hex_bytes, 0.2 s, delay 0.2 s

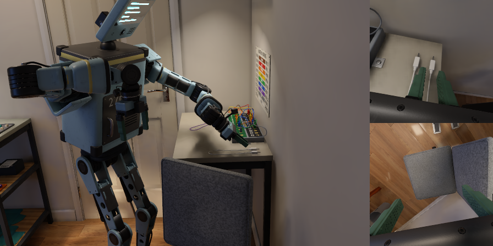R -202 390 1096, 0 100 0, 53 0 85, 110. L 241 584 1401, 74 67 -7, -10 0 -100, 22. Base. Camera 637, -2 32 95, 100 6 0

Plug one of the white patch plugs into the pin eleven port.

80080080080080080000082580E8E7800800800CD7800800800
